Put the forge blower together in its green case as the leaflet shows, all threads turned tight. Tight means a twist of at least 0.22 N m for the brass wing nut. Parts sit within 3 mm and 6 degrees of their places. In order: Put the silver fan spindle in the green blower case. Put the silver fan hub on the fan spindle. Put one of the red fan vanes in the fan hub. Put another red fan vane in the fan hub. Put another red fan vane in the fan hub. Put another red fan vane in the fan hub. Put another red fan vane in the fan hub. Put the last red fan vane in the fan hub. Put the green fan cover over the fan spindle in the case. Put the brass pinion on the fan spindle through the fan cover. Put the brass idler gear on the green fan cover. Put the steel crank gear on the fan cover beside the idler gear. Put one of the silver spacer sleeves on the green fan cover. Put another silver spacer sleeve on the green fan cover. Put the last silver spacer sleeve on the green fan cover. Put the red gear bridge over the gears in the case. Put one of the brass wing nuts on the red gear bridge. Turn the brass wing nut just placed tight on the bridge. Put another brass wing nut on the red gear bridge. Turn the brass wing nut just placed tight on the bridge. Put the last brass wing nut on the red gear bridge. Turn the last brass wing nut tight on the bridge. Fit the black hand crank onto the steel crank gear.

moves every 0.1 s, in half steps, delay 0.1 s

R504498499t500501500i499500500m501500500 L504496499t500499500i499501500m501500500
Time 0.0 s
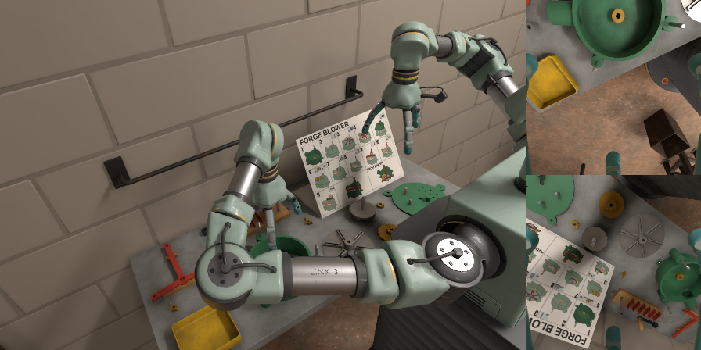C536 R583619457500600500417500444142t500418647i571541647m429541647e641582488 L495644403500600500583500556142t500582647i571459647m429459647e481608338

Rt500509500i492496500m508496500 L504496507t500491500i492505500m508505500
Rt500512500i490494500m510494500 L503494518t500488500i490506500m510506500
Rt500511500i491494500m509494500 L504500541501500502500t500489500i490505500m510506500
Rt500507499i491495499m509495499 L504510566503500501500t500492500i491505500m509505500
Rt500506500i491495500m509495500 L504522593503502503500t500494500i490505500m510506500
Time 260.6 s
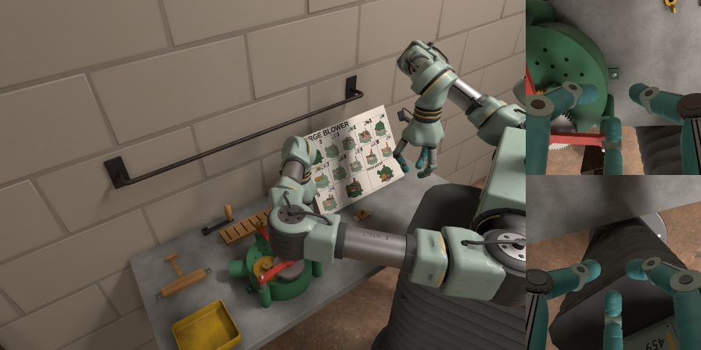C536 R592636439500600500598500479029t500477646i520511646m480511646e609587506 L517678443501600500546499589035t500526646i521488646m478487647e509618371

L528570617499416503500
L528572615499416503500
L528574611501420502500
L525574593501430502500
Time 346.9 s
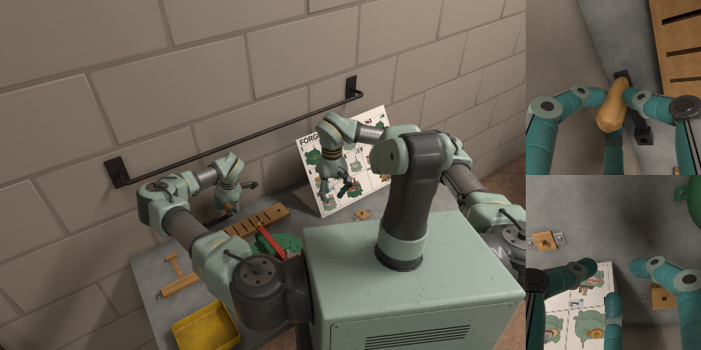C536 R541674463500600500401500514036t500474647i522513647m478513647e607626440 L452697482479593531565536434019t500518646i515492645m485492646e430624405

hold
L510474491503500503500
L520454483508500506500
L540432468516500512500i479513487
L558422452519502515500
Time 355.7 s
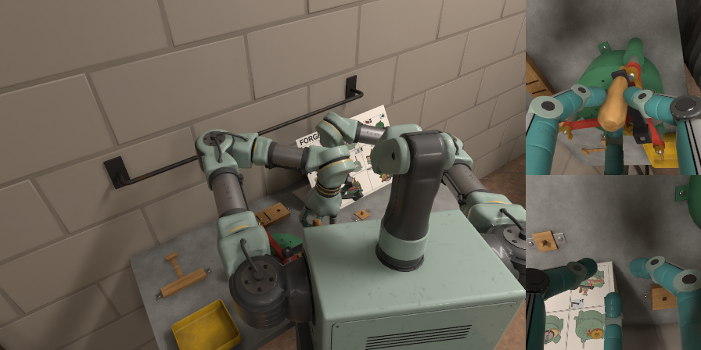C536 R541674463500600500401500514036t500474647i522513647m478513647e606626440 L525668423484598515562521425020t500520646i515492646m484492646e466604425

Lt500503499i503499499m497499499
Lt500508500i508495500m492495500
Lt500510500i510494500m491494500
Lt500506501i507495501
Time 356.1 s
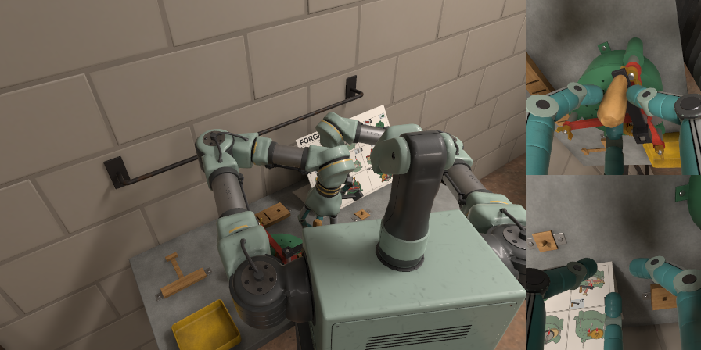C536 R541674463500600500401500514036t500474647i522513647m478513647e606626440 L525668423484598515562521425030t500524646i520490646m480490646e466604425

hold
hold
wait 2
L501488497t500501500
L501472497
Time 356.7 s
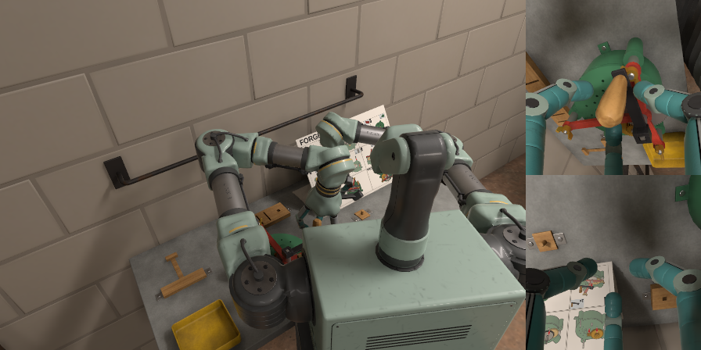C536 R541674463500600500401500514036t500474647i522513647m478513647e606626440 L525667423484598515562521425045t500530647i526485647m474485646e466604425

L501456497
L501446497e493472492
L501440496
L502436493
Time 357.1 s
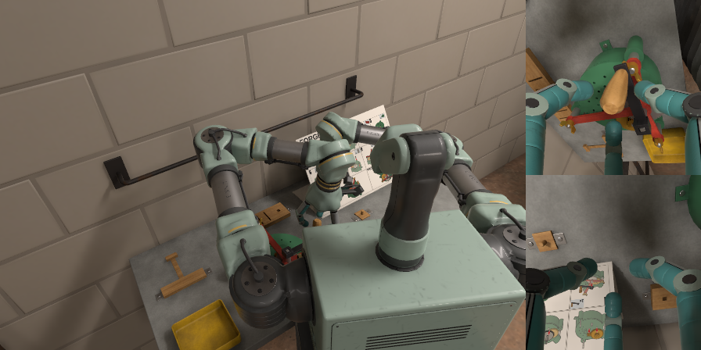C536 R541674463500600500401500514036t500474647i522513647m478513647e606626440 L526662423484598515562521425045t500531647i526485647m474485646e466600424

L510430484
L518426471
L523428461
L525436459
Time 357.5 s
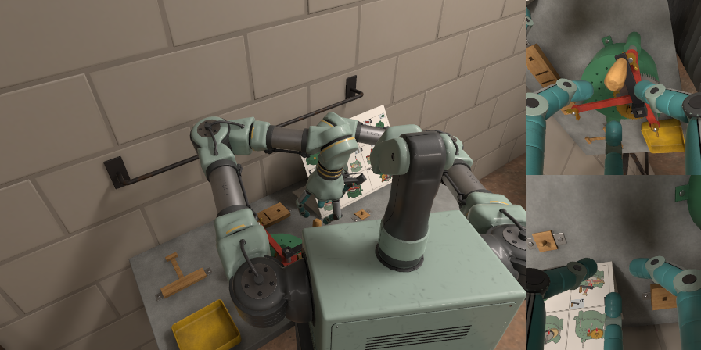C536 R541674463500600500401500514036t500474647i522513647m478513647e606626440 L526652421485598515562521425045t500531647i526485647m474485646e467593422

L522452464
L516474472
L510490480
hold
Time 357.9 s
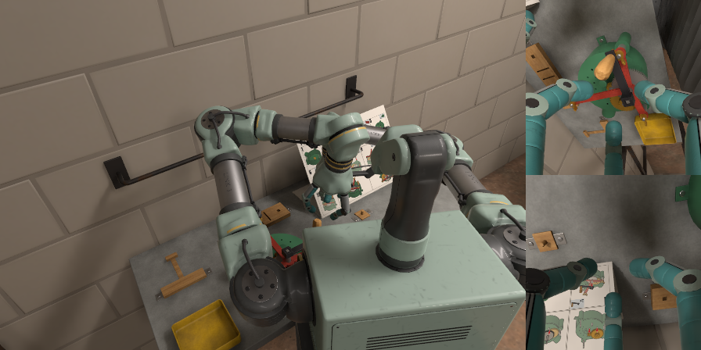C536 R541674463500600500401500514036t500474647i522513647m478513647e606626440 L530644415485598515562521425045t500531647i526485647m474485646e471587421

hold
L501498496
hold
hold
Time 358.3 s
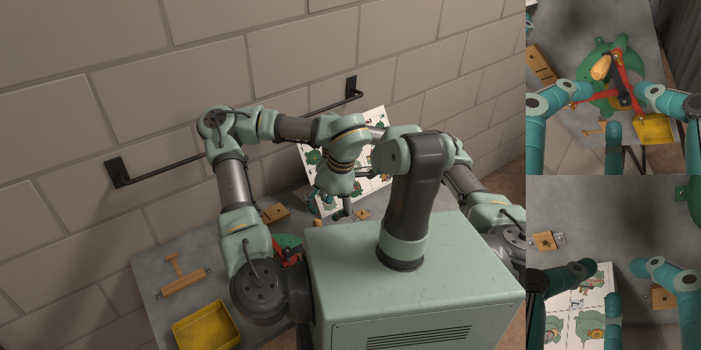C536 R541674463500600500401500514036t500474647i522513647m478513647e606626440 L531644414484598515562521425045t500531647i526485647m474485646e472587421

hold
hold
hold
hold
